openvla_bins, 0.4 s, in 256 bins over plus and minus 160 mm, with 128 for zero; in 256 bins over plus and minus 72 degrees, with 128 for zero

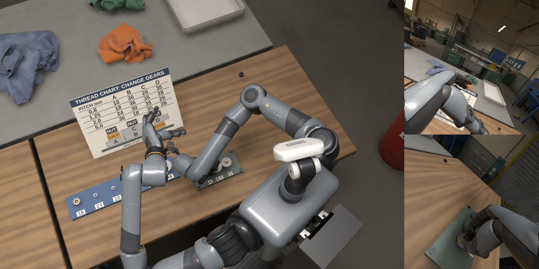R 16 139 1775, 0 45 89, 86 -45 23, 26, tips 17 26 124, 25 68 125, 6 68 125, -13 40 67. L -109 -40 1385, 53 -43 73, 79 57 -24, 96, tips 17 13 122, 29 -106 123, 6 -107 125, -18 -107 121. Base. Camera 2581, 0 -45 -89

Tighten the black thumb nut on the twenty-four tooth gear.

128 128 128 128 131 135 9 128 132 128 128 124 128 128 124 128 128 128 128 128 128 128 128 128 128 255 128 128 128 128 128 128 128 128 128 128 128 128 128 128 128
